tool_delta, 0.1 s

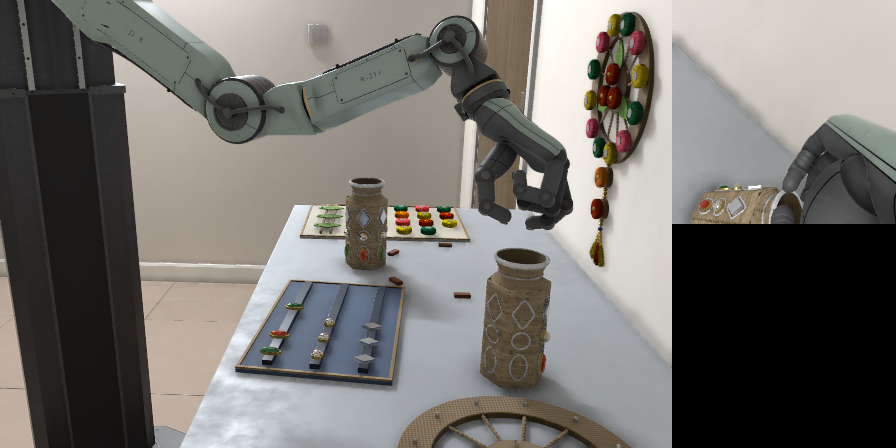R 239 240 791, -22 91 -36, 94 9 -34, 7, tips 22 38 128, 24 75 130, 8 52 90, -13 49 80. Camera 431, 0 29 96, 100 -1 0

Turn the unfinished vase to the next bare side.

R488503502499515509500t501501500i500500500m500501499r500500499
